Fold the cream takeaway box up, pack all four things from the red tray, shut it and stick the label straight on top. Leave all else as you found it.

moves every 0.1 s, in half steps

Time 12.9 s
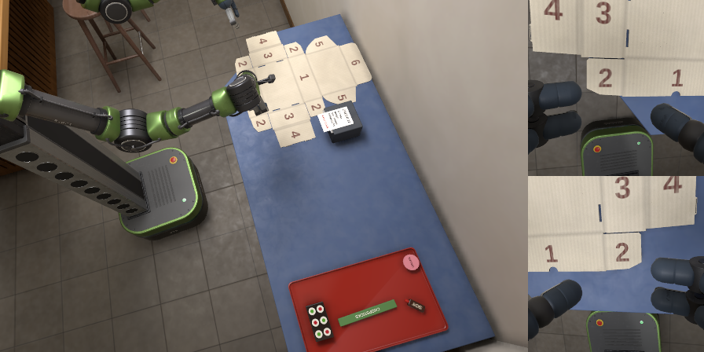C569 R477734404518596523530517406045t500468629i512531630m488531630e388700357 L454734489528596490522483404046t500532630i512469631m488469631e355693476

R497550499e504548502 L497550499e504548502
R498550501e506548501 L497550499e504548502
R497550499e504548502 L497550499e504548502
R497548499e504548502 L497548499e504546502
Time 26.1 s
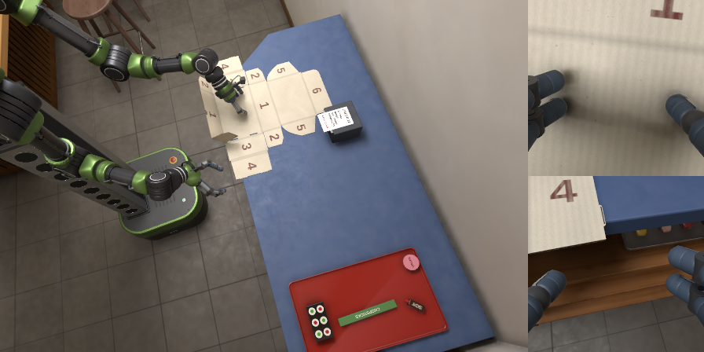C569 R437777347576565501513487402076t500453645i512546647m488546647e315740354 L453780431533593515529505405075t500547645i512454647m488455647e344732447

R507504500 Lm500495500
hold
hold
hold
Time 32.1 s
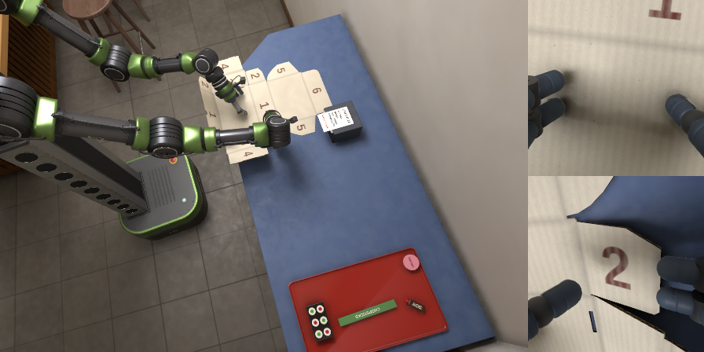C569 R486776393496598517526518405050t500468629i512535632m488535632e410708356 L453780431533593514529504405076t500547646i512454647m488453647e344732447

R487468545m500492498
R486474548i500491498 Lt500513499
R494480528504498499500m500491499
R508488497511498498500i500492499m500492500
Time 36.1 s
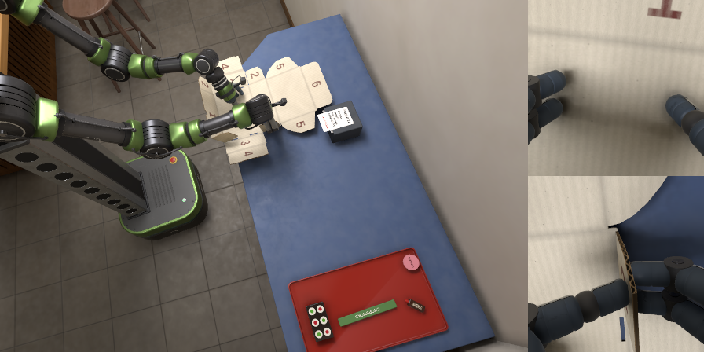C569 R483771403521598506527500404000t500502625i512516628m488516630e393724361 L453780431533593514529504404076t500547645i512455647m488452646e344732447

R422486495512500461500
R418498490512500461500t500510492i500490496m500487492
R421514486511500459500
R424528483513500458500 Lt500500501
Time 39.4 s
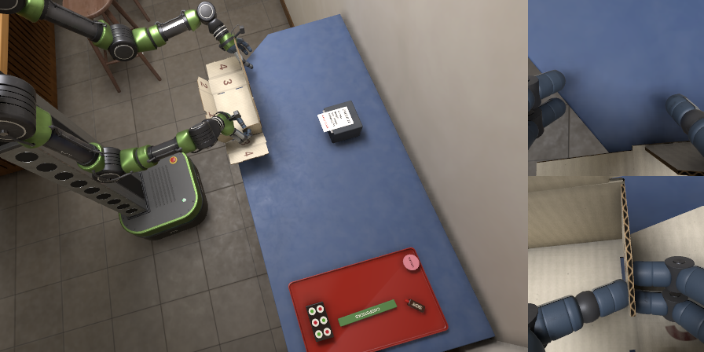C569 R462776398566573518527499404000t500502624i512516628m488516629e346742349 L459775482557582498517486403076t500547646i512455647m488454647e343730468

L422498466506498494500
L419498458509496492500
L431498440511494491500
L449500424512494489500
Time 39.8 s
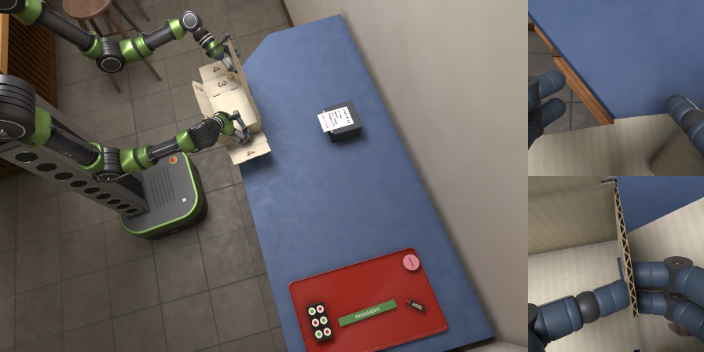C569 R461776399566573518527499404000t500502624i512516628m488516629e346742350 L447775477561580502519488402075t500547646i512455647m488454647e327738461

L475500413512494489500
L500498411512494489500
L528500416t500502500
L549500426506498494500
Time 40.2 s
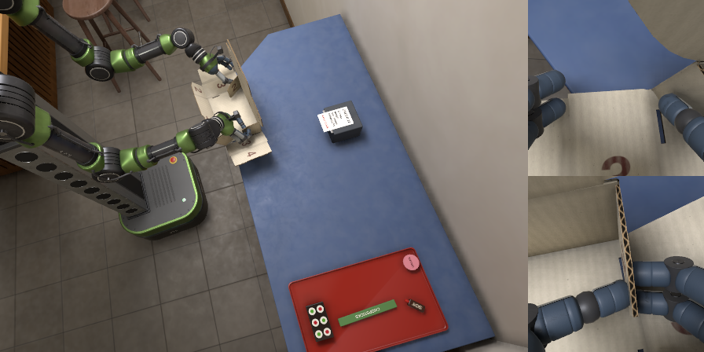C569 R461776398566573518527499404000t500502623i512516628m488516629e347742350 L444775461565575510522494403070t500542646i512455647m488454647e320741455

Rt500509494i500489496m500487494 L562498449t500508500
L555496468t500506499
L526478485500500500500
L490460492
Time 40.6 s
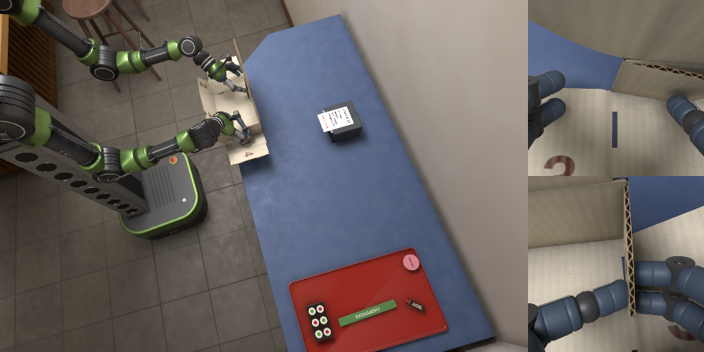C569 R462776398566573517527499404000t500502624i512517628m488516629e347742350 L453774454566574511522495403077t500548645i512455647m488454647e326739454

L464444497
L450444500
R497512499 L431452508497500507500
R499506498501500502500 L409466515494500513500t500499501
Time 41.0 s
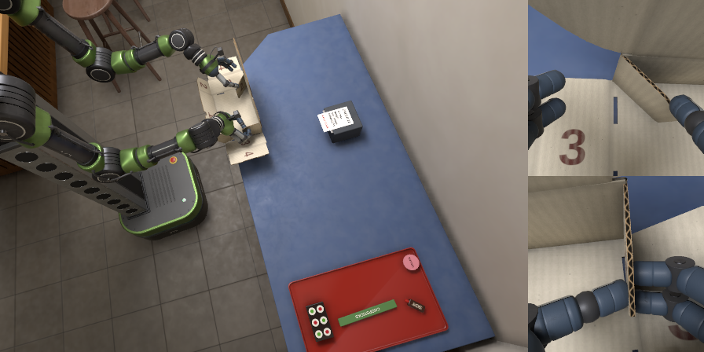C569 R462776399566573517526499404000t500502624i512517628m488516629e347742350 L445764454566575511522495403078t500550645i512455647m488454647e321740454

L394476521493500519500t500498501
R499506498 L395480522493500519500
L426486516496500515500t500498500
R500506500500498500500 L462492508
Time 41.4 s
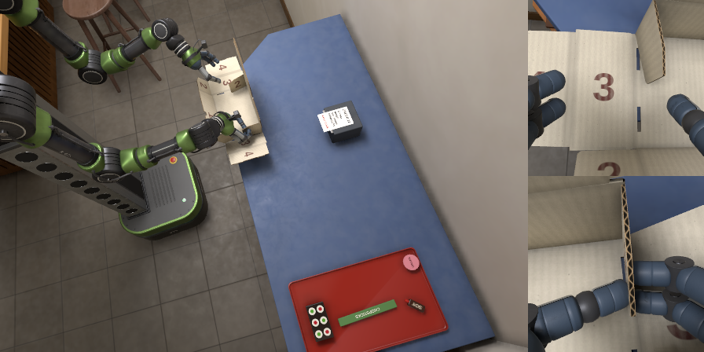C569 R462776398566573517526499403000t500502624i512516629m488516630e346742349 L428761457558581508523493403077t500548646i512455647m488454647e311742453

R500506500
hold
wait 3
L498500501
L498502501
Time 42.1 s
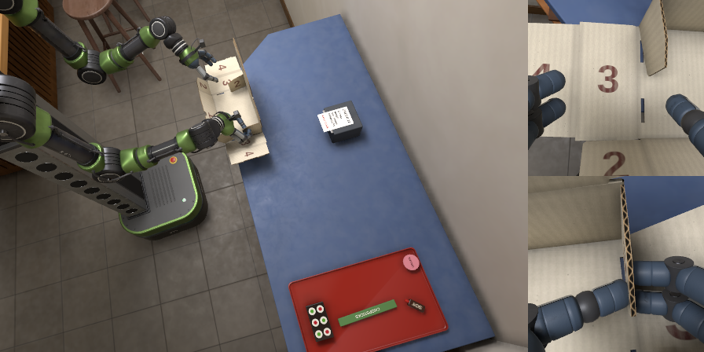C569 R462776398566573517527499404000t500502624i512516629m488516630e346742349 L426760457556582508523493403076t500547645i512455647m488454647e311742453

hold
hold
hold
L462492508499500506500
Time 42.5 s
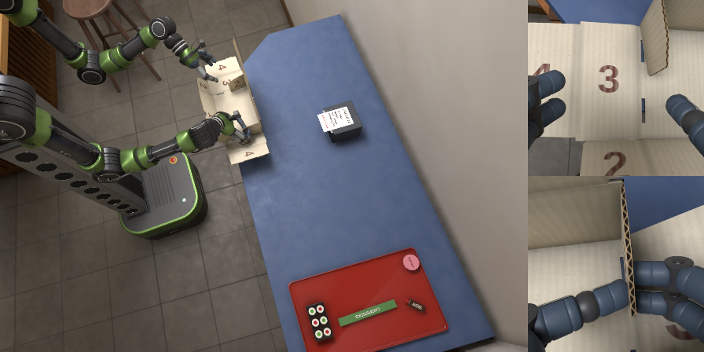C569 R462776398566573517527499404000t500502624i512516629m488516630e346742350 L426761458556582508523493403076t500547645i512455647m488454647e311742453

L423482515496502512500
R496512501501500502500 L395476522493502519500
R494518502 L389482521493502519500
L394516518497500509500
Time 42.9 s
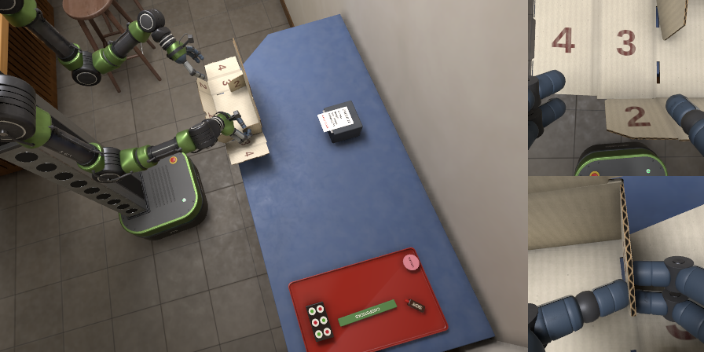C569 R462776398566573518527499404000t500502624i512516629m488516630e346742349 L411758461549587505523493403076t500547645i512455647m488454647e303743452

R496518501 L406552510501500497500
L431582505
R494518499 L461592507500500500500
L499586510499500510500
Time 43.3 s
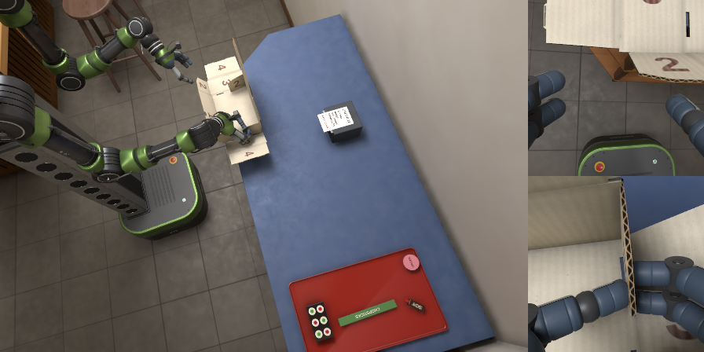C569 R462776398566573517527499404000t500502624i512516629m488516630e347742350 L398769462550587505522492403076t500547645i512455647m488454647e288742446

L529572514497500517500
L548544514493500514500
L554522512491502511500
L559498520493502512500
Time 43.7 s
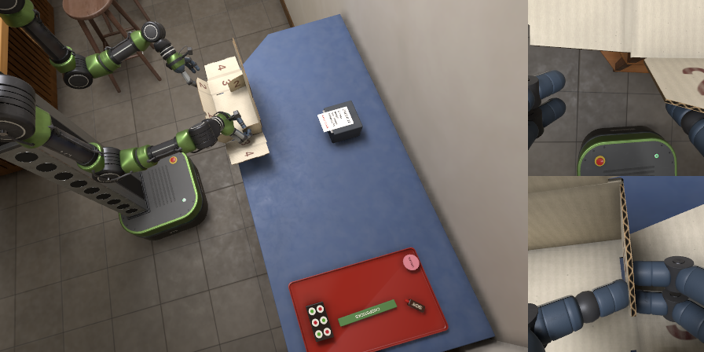C569 R462776398566573517527499404000t500502624i512516629m488516630e346742349 L404779465543590501523490403076t500547645i512455647m488454647e297743450

L566482530498500511500
L577472525502498513500
L582474510502498513500
L581476484504498509500
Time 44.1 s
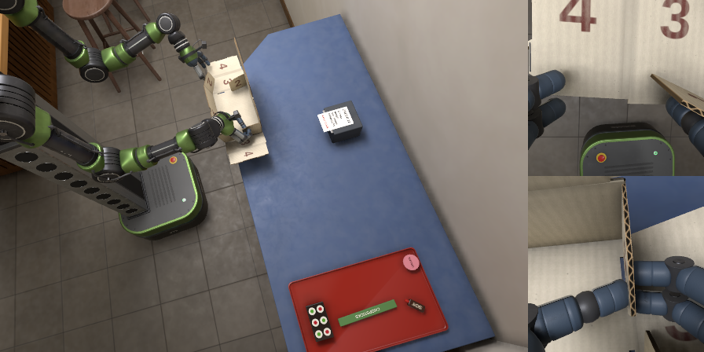C569 R462776399566573517526499404000t500502624i512516629m488516629e346742350 L417776469535594501524492403076t500547645i512455647m488454647e314742456

R494518499502498503500 L573480461503498505500
L555486442504498502500
L535492433506498501500
L514500428t500501500
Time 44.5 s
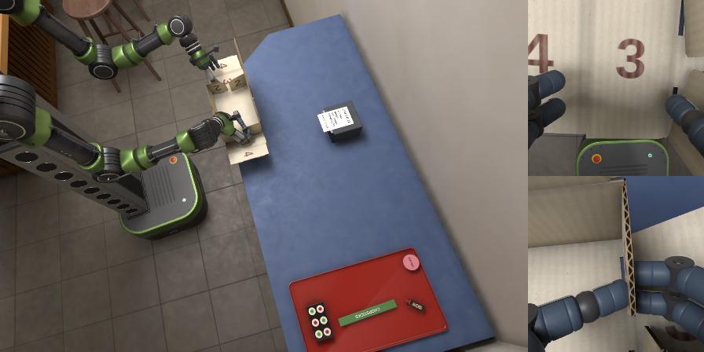C569 R462776399566573518527499404000t500502624i512516629m488516629e346742349 L427773460533594503525495403075t500547645i512455647m488454647e323740456

L497504427504498499500
L484510436503498501500
L476512446503498501500
L471514457503498501500
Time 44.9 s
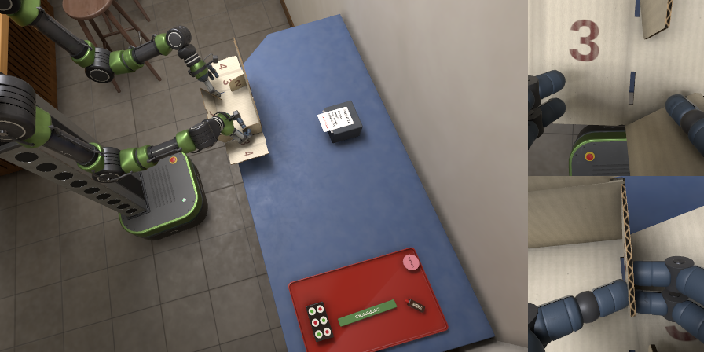C569 R462776399566573518527499404000t500502624i512516629m488516629e346742349 L426775449532594506526497403075t500547646i512455647m488454647e320741453

L471508464t500497497i500504496m500504497
L484474477t500496500i500503500m500503500
L503434491t500487499i500510499m500510500
L515410497487504499500t500479496i500515498m500515499
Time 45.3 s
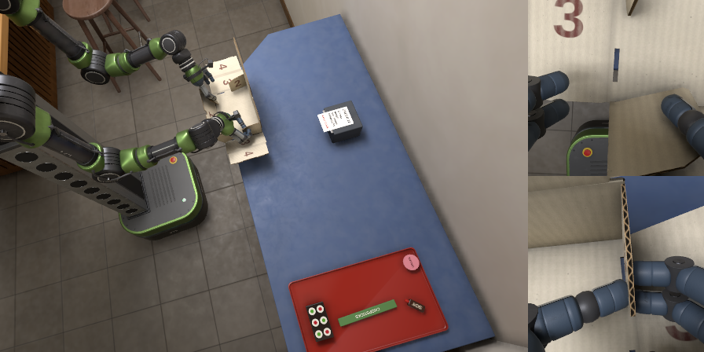C569 R462776399566573518527499404000t500502624i512516629m488516630e346742350 L423771445532594507527498404066t500541645i512459646m488458646e317741452

L519410497473508499500t500473492i500521495m500521496
L519428492456512498500m500516496
L519446489446514498500t500490495i500509497m500510496
L517458486440516497500t500516498i500495492m500495492
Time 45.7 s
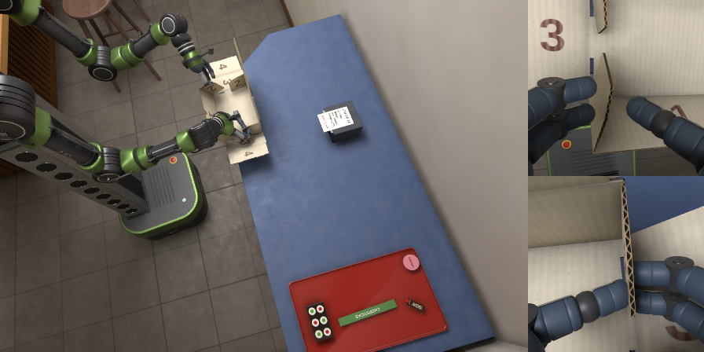C569 R462776399566573518527499404000t500502624i512516629m488516629e346742350 L426758443533593484521476405020t500515637i512479641m488479642e325739455

L516464487438516498500t500519495i500487492m500488491
L516466484437516496500t500521501i500483500m500483499
L514470486440514497500
L511478491459510496500t500506503
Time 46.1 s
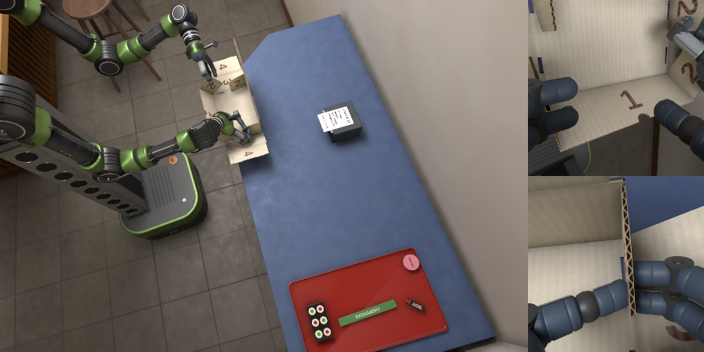C569 R462776399566573518527499404000t500502624i512516629m488516629e346742349 L429751439531580448511443419057t500537637i512464638m488464638e329738459

hold
hold
R496518498 L498500497498500501500
L499500498
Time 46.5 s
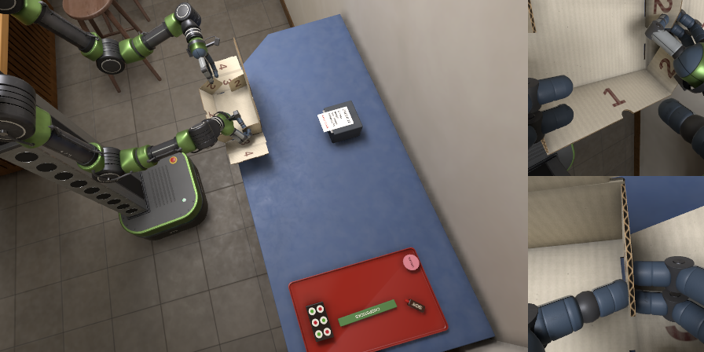C569 R462776399566573518527499404000t500502624i512516629m488516629e346742349 L430750439531574441509436424060t500539638i512462639m488462639e330737460

L499500498
L499502498
L495522496500498500500
L493542497500496500500
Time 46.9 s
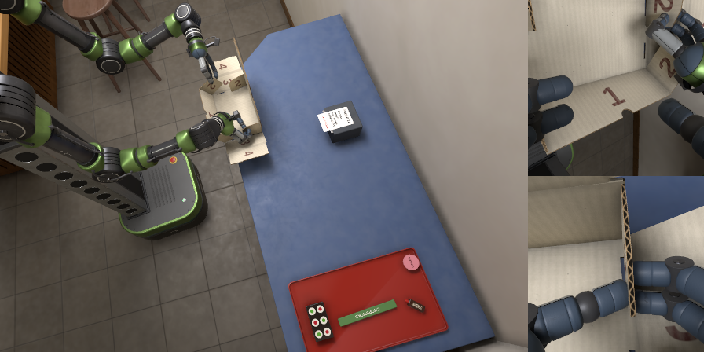C569 R462776399566573518527499404000t500502624i512516629m488516629e346742349 L430751439530574440510435424060t500539638i512462639m488462639e330737460

L511544502
L532532508
L545526510
L549530508
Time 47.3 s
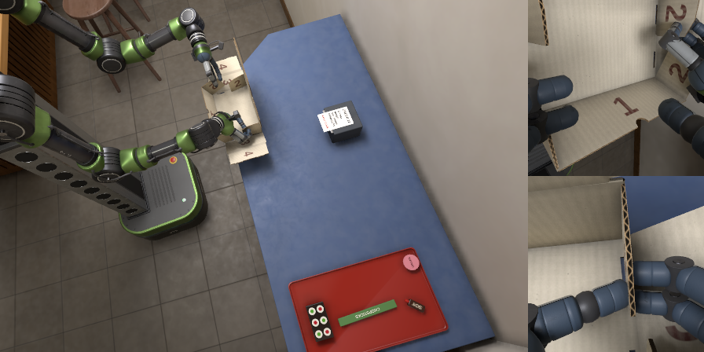C569 R462776399566573518527499404000t500502624i512516629m488516629e347742350 L434757440531574441510436424058t500539638i512462639m488466638e333736461

L545536506m500494502
L536538503m500493502
L523538502
L512534499m500493501
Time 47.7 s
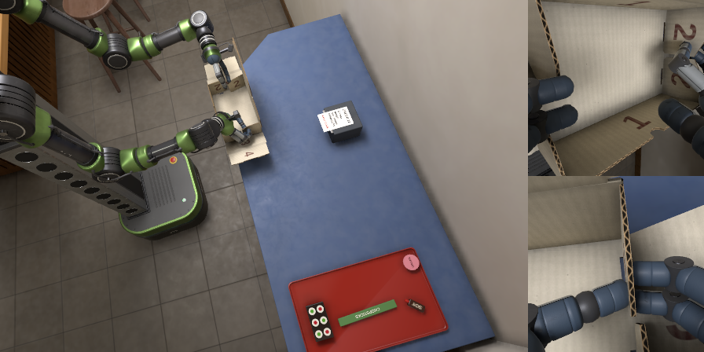C569 R462776399566573518527499404000t500502624i512516628m488516629e346742349 L440761441531575441510436424058t500539638i512464638m488465638e339734463

L503532498
Li500494502m500489502
L497524495i500492502m500487502
Li500496501m500485503
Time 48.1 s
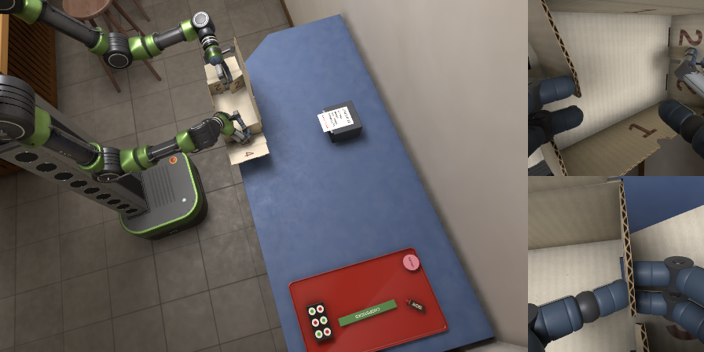C569 R462776399566573518527499404000t500502624i512516628m488516629e347742350 L442763442532575442510437423057t500539638i512462639m488469638e340733463

Li500499500m500483503
Li500501500m500482503
L490516492m500480502
L486506493494496502500m500479502
R497514499 L480496492m500479502
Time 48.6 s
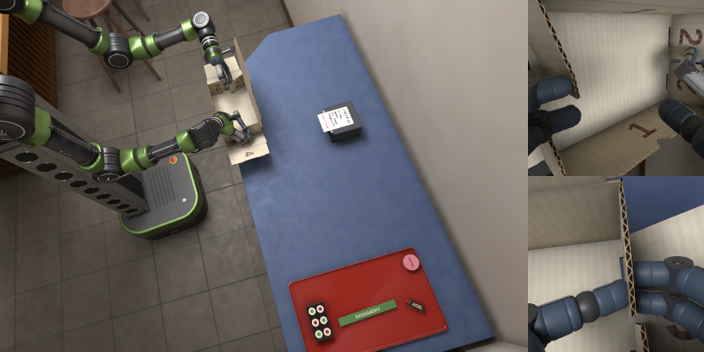C569 R462776399566573518527499404000t500502624i512516628m488516629e346742349 L442763441532576443510437423059t500539638i512461639m488466638e340733463

R500506500501500502500 L478490493i500501499m500479502
R503498501500500500500 L481490493496496501500
R503496501 Lm500491500
Lm500497500
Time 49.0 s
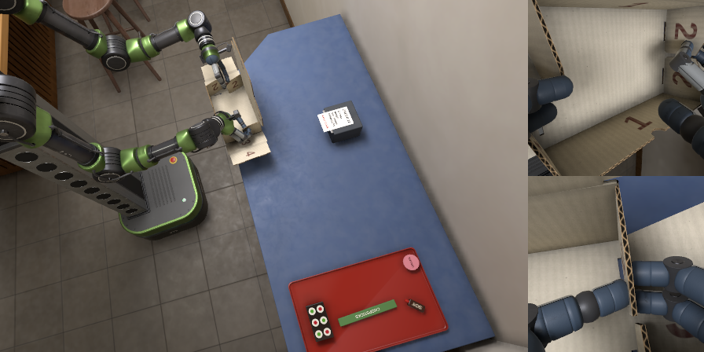C569 R462776399566573517527499404000t500502624i512515629m488516630e347743350 L439761441532575443512437424067t500539638i512462638m488448640e336735462

Lm500502499
R498502501 Li500499501m500505500
Lm500508500
R497506499 Lm500508500
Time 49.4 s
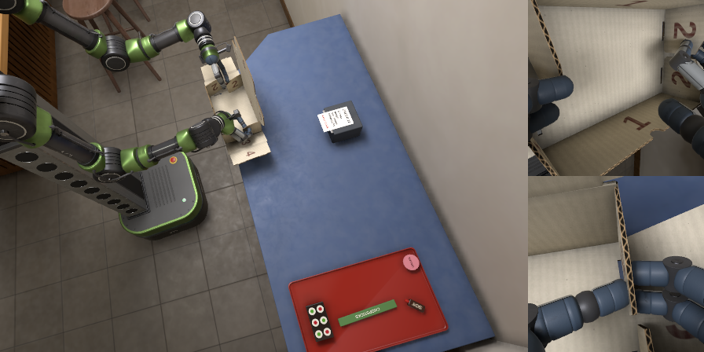C569 R462775399566573518527499404000t500502624i512515629m488516630e347742350 L439761440532575442512436424066t500539638i512462639m488451640e336735462

R496516498501500502500 Lm500508499
R493522497502500503500 Lm500507499
R493522497 Lm500505499
L499500498m500504499
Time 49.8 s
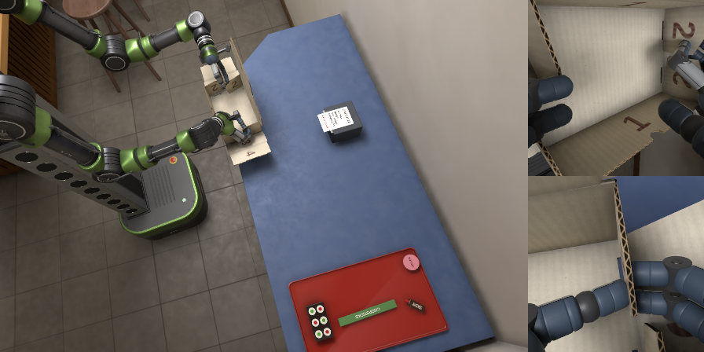C569 R462776399566573518527499404000t500502624i512515629m488516630e346742349 L439761440533575442512436424061t500539638i512462639m488462639e336735462

Lm500502500
R496518498
hold
Lm500499500
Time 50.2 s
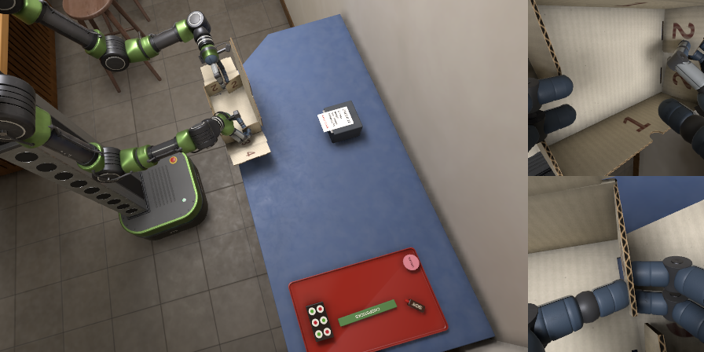C569 R461776399566573518527499404000t500502624i512515629m488516630e347742350 L439761440533575442512436424060t500539638i512462639m488463639e336735462

Li500499500
hold
L502502499m500498500
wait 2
L504502495498494501500i500499500m500498501
L506502491498490501500
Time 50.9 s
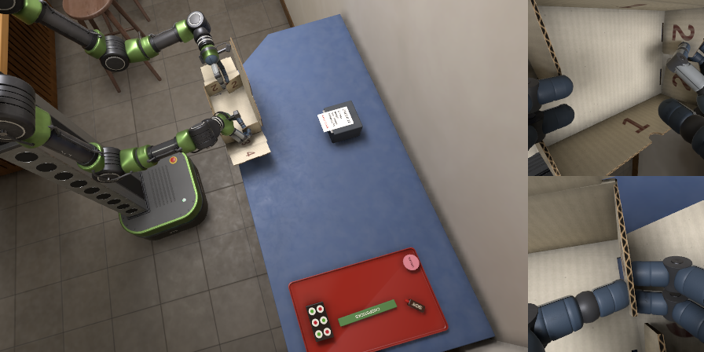C569 R461776399566573518527499404000t500502624i512515629m488516630e347742350 L439761440533574442514436425060t500539638i512462639m488462639e336735462

L507504488
L506508487
L503516491
L500522493m500498500
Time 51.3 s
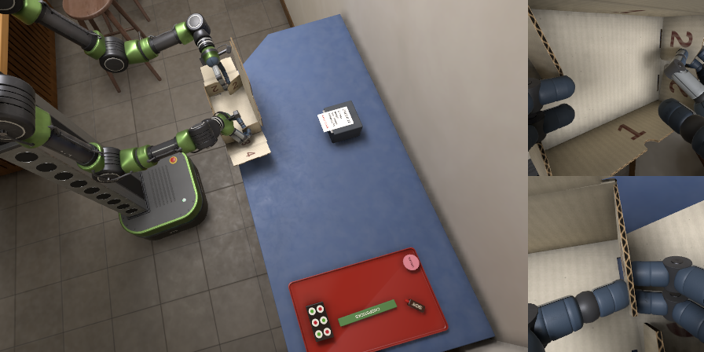C569 R461776399566573518527499404000t500502624i512515628m488516630e347742350 L440761439535575443515436425059t500539638i512464638m488463639e335735461

L497528495
L495532496i500495501
L494530494i500492501
L494524494i500497500m500493501
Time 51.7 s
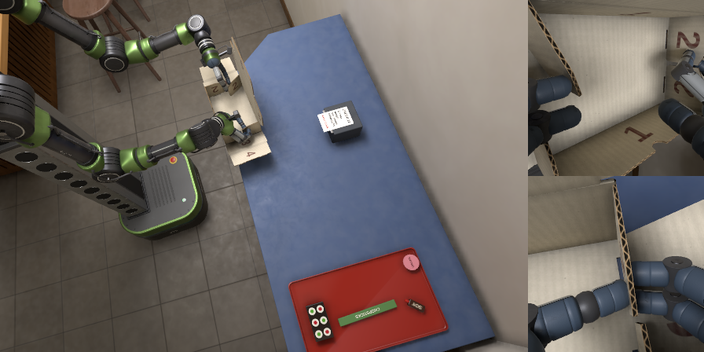C569 R461776399566573518527499404000t500502624i512515628m488516630e347742350 L440763439535576445515437424058t500539638i512460639m488468638e335735461

Li500501500m500490502
Lm500488502
Lm500487502
Lm500486502
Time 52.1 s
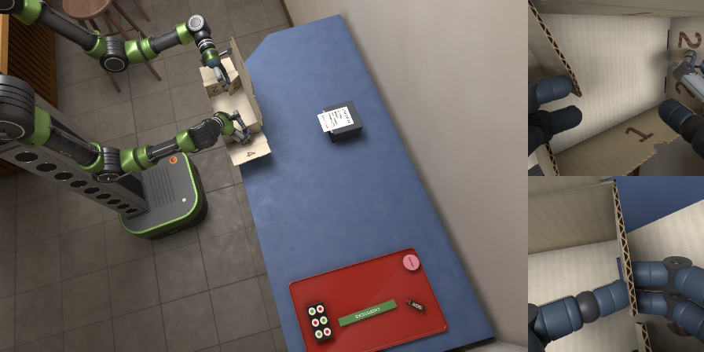C569 R461776399566573518527499404000t500502624i512515628m488516630e347742350 L440763439535576445515437423058t500539638i512461639m488468638e336735461

Lm500485503
L494516492493498500500m500483503
L492504491m500482502
L489494491493496500500m500482502
L486486490i500502500
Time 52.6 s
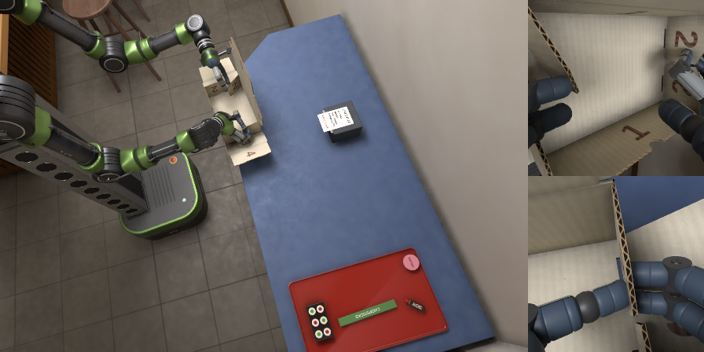C569 R461776399566573518527499404000t500502624i512515628m488516630e347742350 L440762439535576445516437424063t500539638i512461639m488458640e335736460

L486484493m500488500
Li500501500m500495500
Lm500500499
L498500497i500499500m500503500
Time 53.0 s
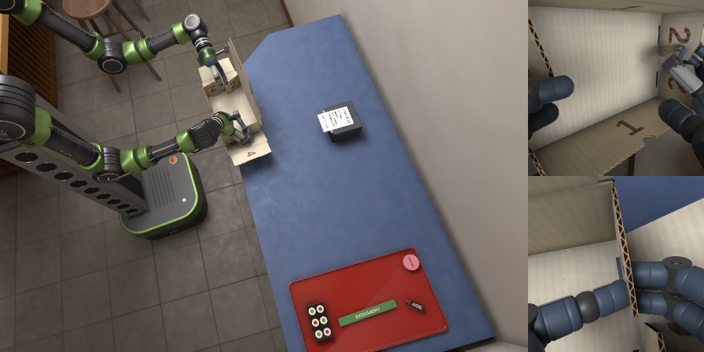C569 R461776399566573518527499404000t500502624i512515628m488516630e346742349 L438760438535575444516436425065t500539638i512463639m488451640e333736460

Lm500505499
Lm500506500
Lm500506499
Lm500506500
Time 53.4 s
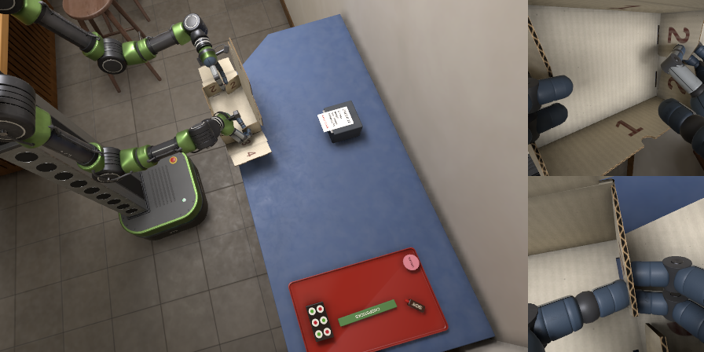C569 R461776399566573518527499404000t500502624i512515628m488516630e346742349 L438760438536574443516435425062t500539638i512462639m488458639e333736460

Lm500505500
hold
Lm500502500
hold
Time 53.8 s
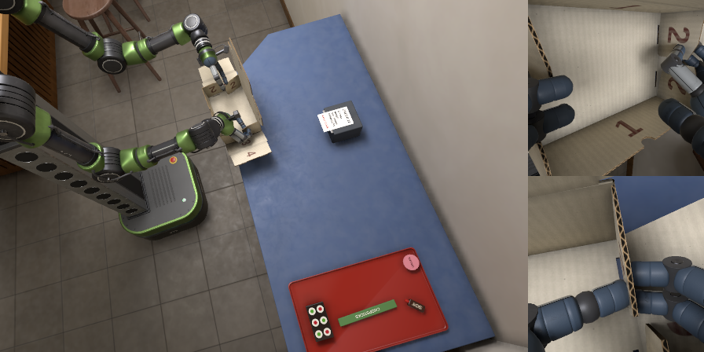C569 R461776399566573518527499404000t500502624i512515628m488516630e346742349 L438760438536574443517435426060t500539638i512462639m488463639e333736460

hold
hold
L499498496500498500500
L499496491
L499496488500498500500m500499499
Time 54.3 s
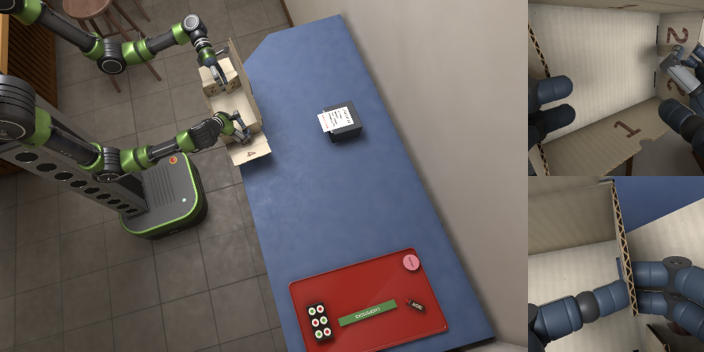C569 R461776399566573518527499404000t500502624i512515628m488516630e346742350 L438759437536574444517435426060t500539638i512462639m488463639e332737460

L501498487
L503504491
L504508495m500498500
L504518499
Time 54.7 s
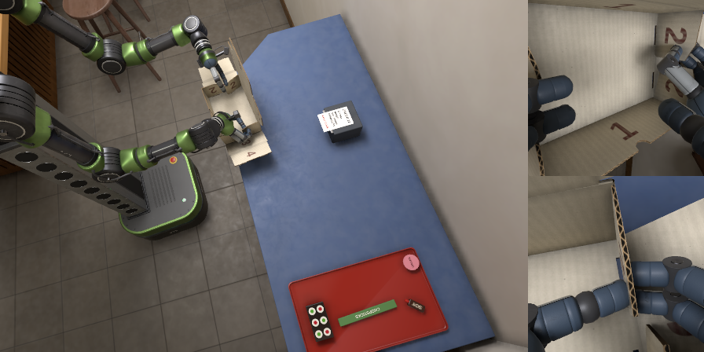C569 R461776399566573518527499404000t500502624i512515628m488516630e346742350 L439760436536574444517436426060t500539638i512462639m488463638e332737459

L503526501m500497501
L502532499
L500534500m500496501
L499532498498498501500i500495501
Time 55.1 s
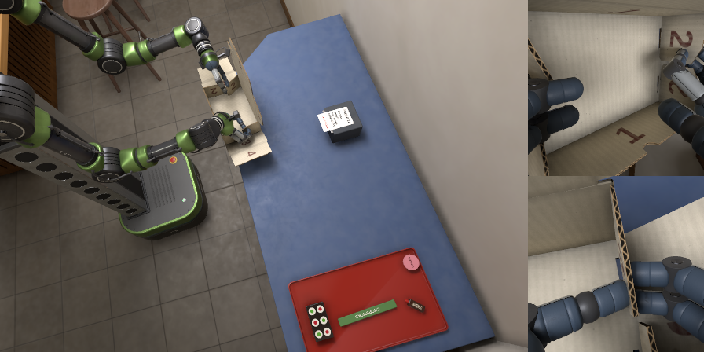C569 R461776399566573518527499404000t500502624i512515628m488516630e347742350 L440762436537575445516436425054t500539638i512471637m488467638e333736459

Li500491502m500493501
Li500486503m500491501
Li500483503m500490501
Li500481503m500489501
R499514498501498504500t500507496i500493497m500490496 L494524499493498504500i500479503m500488501
R502498503500488507500t500502499i500497499m500496499 L497526499491498511500i500477503m500487501
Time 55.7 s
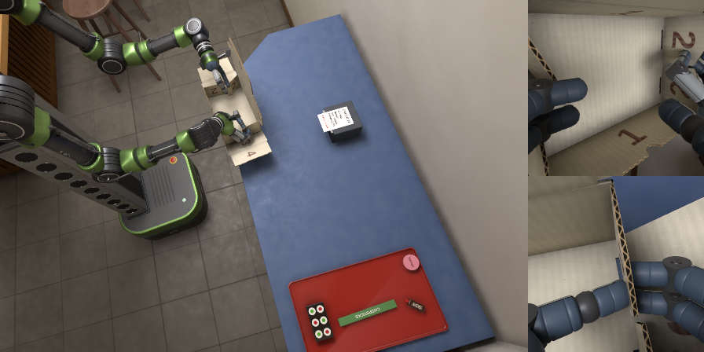C569 R461776399566573518528499404000t500502624i512515628m488516630e347742350 L440763436537575446516437424053t500539638i512472637m488466638e333736459

R506482506498478511500t500499500i500501500m500501500 L498528501488498515500i500475503m500487501
R507478507499480510500t500498500i500502500m500502500 L498528501488498515500i500473503m500487501
R508480504501488504500t500497499i500502499m500503499 Li500471503m500488501
R502492503t500496499i500503499m500504499 Li500469503m500489501
